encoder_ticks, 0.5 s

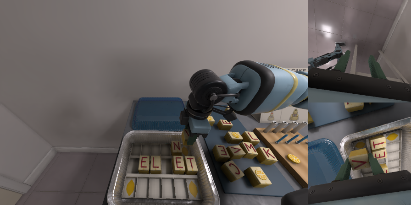R joints 133 47 -93 124 -81 90 1, 418 -184 119, 1 -1 -100, -97 23 -1, 45. L joints 124 85 -74 131 103 -104 -54, 354 382 159, 1 0 -100, 98 -19 1, 50. Torso joints 342. Base. Head -10 38. Camera 220 -16 455, 77 -14 -62, -18 -98 0
3564,2584,988,3464,1127,3074,2056,45,3464,3019,1209,3540,3219,868,1437,50,342,0,0,2048,1929,2484

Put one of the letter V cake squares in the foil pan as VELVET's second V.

3553,2426,985,3510,1116,3030,2240,44,3456,3019,1222,3539,3221,865,1437,50,341,0,0,2048,1929,2484
